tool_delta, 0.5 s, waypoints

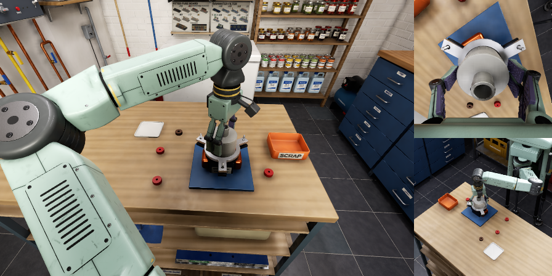R 46 357 412, 0 100 0, -55 0 -84, 89. Base. Camera 474, 0 65 76, 100 0 0

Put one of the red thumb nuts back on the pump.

R508497428500500495500 B500500500
